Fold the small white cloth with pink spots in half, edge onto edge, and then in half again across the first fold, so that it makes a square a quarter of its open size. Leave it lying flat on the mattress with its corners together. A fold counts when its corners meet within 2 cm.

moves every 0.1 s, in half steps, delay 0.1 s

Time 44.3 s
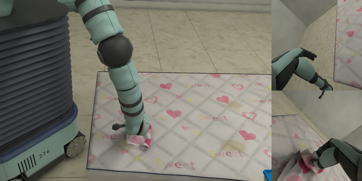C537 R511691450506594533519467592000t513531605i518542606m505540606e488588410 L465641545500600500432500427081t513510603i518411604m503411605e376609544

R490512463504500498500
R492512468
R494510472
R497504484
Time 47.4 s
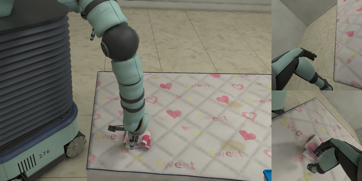C537 R506694428497599487520514597032t513517604i518562605m503562605e492577402 L465641545500600500432500427081t513510603i518411604m503411605e376609544

R509470515506500498500
R519476525510500499500
R524478533514500497500
R522480533514500497500
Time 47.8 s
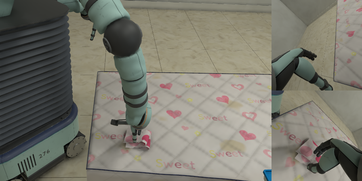C537 R509689432498600492520508598032t513517604i518562605m503562605e493573400 L465641545500600500432500427081t513510603i518411604m503411605e376609544

R513486521
hold
hold
hold
R507500480490500501500
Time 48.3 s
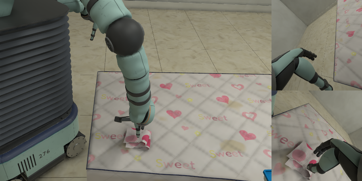C537 R511687436499600497520503598032t513517604i518562605m503562605e494572401 L465641545500600500432500427081t513510603i518411604m503411605e376609544

R516502463478500505500
R520504461476500505500
R520508465478500505500
R513516479486500503500
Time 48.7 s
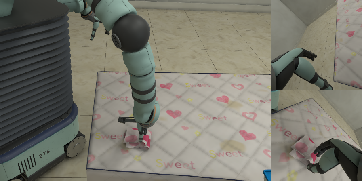C537 R514688429497599484520516597032t513517604i518562605m503562605e499570403 L465641545500600500432500427081t513510603i518411604m503411605e376609544

R506524492
R502528498
R502526500
R502522500
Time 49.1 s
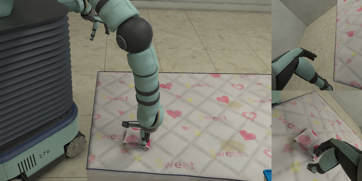C537 R516694426495598478519522596032t513517604i518562605m503562605e500575408 L465641545500600500432500427081t513510603i518411604m503411605e376609544

R504518498
R504504500
R500488500
R500470500
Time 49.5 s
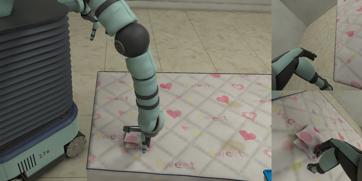C537 R517698426495598478519522596032t513517604i518562605m503562605e499580412 L465641545500600500432500427081t513510603i518411604m503411605e376609544

R496458502
R487460509508500498500
R479470519516500497500
R470478528524500495500
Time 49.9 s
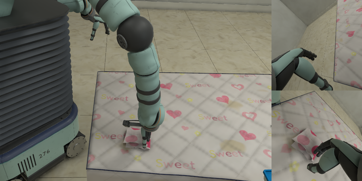C537 R516691427496598480519520596032t513517604i518562605m503562605e500573406 L465641545500600500432500427081t513510603i518411604m503411605e376609544

R466486534528500494500
R477492521518500495500
R492494508
R498496502
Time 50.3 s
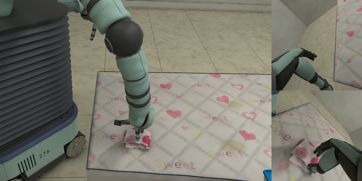C537 R511688433499600496520504598032t513517604i518562605m503562605e494573401 L465641545500600500432500427081t513510603i518411604m503411605e376609544

hold
R496498498
R483502487496500502500
R469506476492500502500
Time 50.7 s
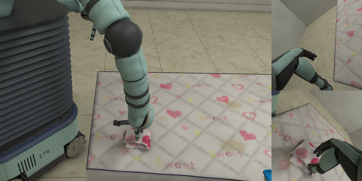C537 R510689433499600496520504598032t513517604i518562605m503562605e493574401 L465641545500600500432500427081t513510603i518411604m503411605e376609544

R461508472490500501500
R461508472490500501500
R465510476492500502500
R473516483494500502500
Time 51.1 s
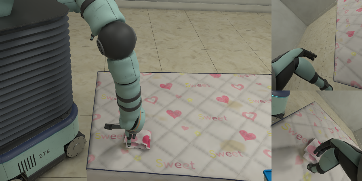C537 R502691427498599489520511597032t513517604i518562605m503562605e490574398 L465641545500600500432500427081t513510603i518411604m503411605e376609544

R485520489
R494522498498500500500
R500522502
R500518504
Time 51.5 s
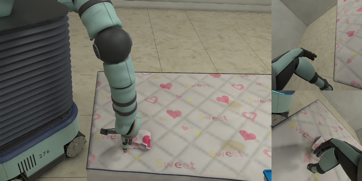C537 R499696425497599487519514597032t513517604i518562605m503562605e487578399 L465641545500600500432500427081t513510603i518411604m503411605e376609544

R502512508
R501506512
R503500514
R505498512
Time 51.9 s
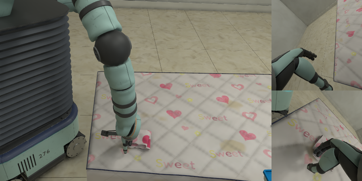C537 R500700427497599487519514597032t513517604i518562605m503562605e487581403 L465641545500600500432500427081t513510603i518411604m503411605e376609544

R505494512
R503488512
R502480508
R500472502
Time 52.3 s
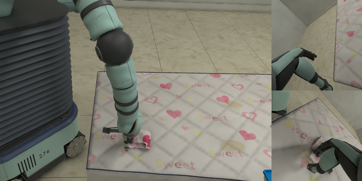C537 R501698430497599487519514597032t513517604i518561605m503562605e488581403 L465641545500600500432500427081t513510603i518411604m503411605e376609544

R500466498
R506464500504500498500
R520468497512500497500e516480495
R532474496518500497500
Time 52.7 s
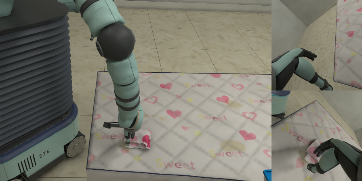C537 R502692430498599489520512597032t513517604i518561605m503562605e489575399 L465641545500600500432500427081t513510603i518411604m503411605e376609544

R524482497514500497500
R508492498
hold
hold
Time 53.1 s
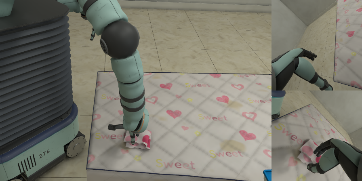C537 R507689429499600497520503598032t513517604i518561605m503562605e491574399 L465641545500600500432500427081t513510603i518411604m503411605e376609544

R485506489496500502500
R473516479490500501500
R473520479490500501500
R481520483494500502500
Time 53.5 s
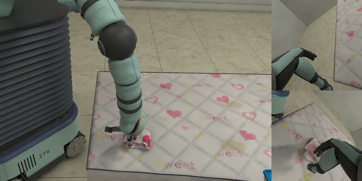C537 R503692426498600492520508598032t513517604i518561605m503562605e490575399 L465641545500600500432500427081t513510603i518411604m503411605e376609544

R488520491496500500500
R496522498
R500520498
R498518500
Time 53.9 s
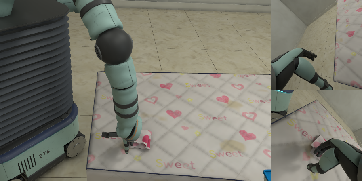C537 R501698424498599490520510598032t513517604i518561605m503562605e488579401 L465641545500600500432500427081t513510603i518411604m503411605e376609544

R496514504
R494508508
R493502510
R489498509
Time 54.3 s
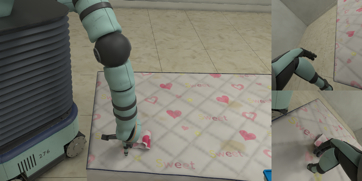C537 R501701425498599490520510598031t513517604i518560605m503561605e487583404 L465641545500600500432500427081t513510603i518411604m503411605e376609544

R489498511
R489496511i500502500
R492490508m500502501
R496482504i500503501
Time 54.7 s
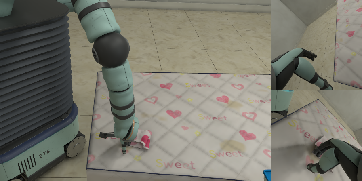C537 R499700427498599490520510597031t513517604i518561605m503561605e486583403 L465641545500600500432500427081t513510603i518411604m503411605e376609544

R498474500i500501500
R500470498m500499500
R500468498i500499500
R504468502502500500500
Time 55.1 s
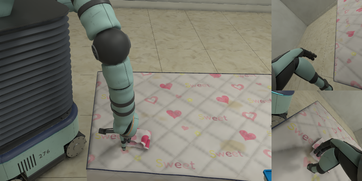C537 R499696427498599490520510597033t513517604i518562605m503562606e486579400 L465641545500600500432500427081t513510603i518411604m503411605e376609544

R514470509508500498500
R523474515514500497500
R517484513
R506492504504500500500
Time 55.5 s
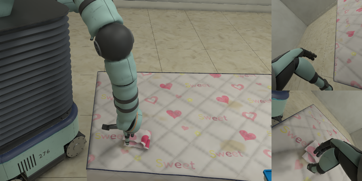C537 R502690430499600496520504598032t513517604i518562606m503561606e488575398 L465641545500600500432500427081t513510603i518411604m503411605e376609544

hold
hold
R496498498506512494500
R494500494513524489500
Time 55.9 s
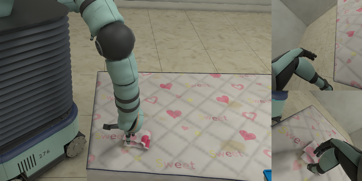C537 R503690430500600498521502598032t513517604i518562606m503561606e489574398 L465641545500600500432500427081t513510603i518411604m503411605e376609544

R492498492517530487500
R492498492517530487500
R494500492515528487500
R494500494515528487500
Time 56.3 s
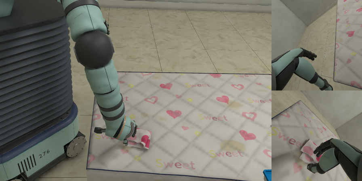C537 R502690429509599509541488590032t513517604i518562606m503561606e477578394 L465641545500600500432500427081t513510603i518411604m503411605e376609544

R492500494517530487500
R492500494517530487500
R494502494515528487500
R494504494515528487500
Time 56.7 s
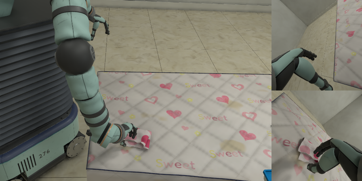C537 R501691428521596517558474577032t513517604i518562606m503561606e465584395 L465641545500600500432500427081t513510603i518411604m503411605e377609544

R494504496517530487500
R494504498517530487500
R494504496515528487500
R494506496515528487500
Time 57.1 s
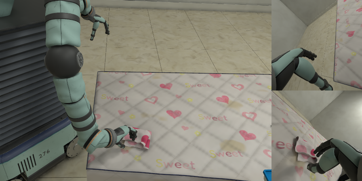C537 R500692427534591523570459559032t513517604i518562606m503561606e457590400 L465641545500600500432500427081t513510603i518411604m503411605e377609544

R496506498515530487500
R494506498515528489500
R496504500508516492500
hold
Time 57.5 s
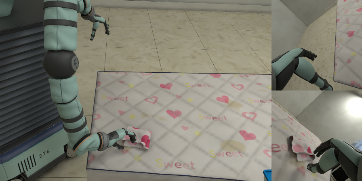C537 R500694426547585524576447538032t513517604i518562606m503561606e452598409 L465641545500600500432500427081t513510603i518411604m503411605e377609544

hold
R500496500
Rt500497500i500502500m500503500
R502494504494486502500
R502492508490470505500t500498500
